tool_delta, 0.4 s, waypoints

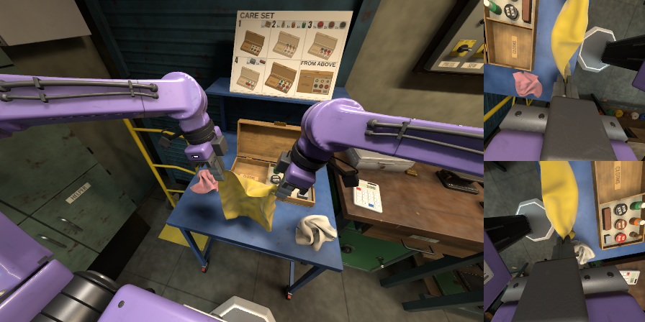R 102 343 244, -20 98 7, 31 0 95, 2. L -59 328 289, 24 97 -5, -24 1 -97, 6. Base. Camera 1411, 0 69 72, 100 0 0

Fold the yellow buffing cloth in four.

R497498503501500495498 L498503496499497501494 B499500500
